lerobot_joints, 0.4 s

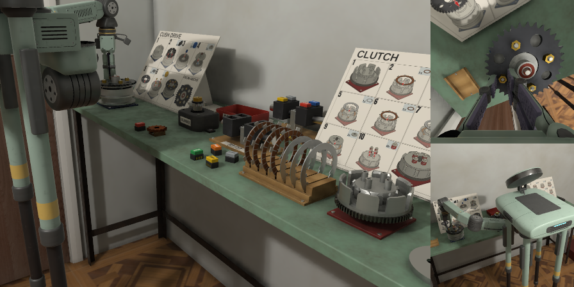R joints -99 110 86 78 71 98 46, 528 490 110, -1 0 -100, -45 -89 0, 20. Torso joints 591. Base. Camera -90 -1032 356, 57 76 -31, 81 -59 1
{"j1.pos": -99.3, "j2.pos": 110.4, "j3.pos": 86.5, "j4.pos": 77.7, "j5.pos": 70.9, "j6.pos": 97.7, "j7.pos": 46.4, "grip.pos": 17, "t1.pos": 591.0, "forward.pos": 0.0, "left.pos": 0.0, "turn_left.pos": 0.0}

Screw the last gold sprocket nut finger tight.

{"j1.pos": -98.4, "j2.pos": 111.8, "j3.pos": 88.6, "j4.pos": 76.5, "j5.pos": 68.9, "j6.pos": 96.4, "j7.pos": -8.4, "grip.pos": 17, "t1.pos": 592.3, "forward.pos": 0.0, "left.pos": 0.0, "turn_left.pos": 0.0}
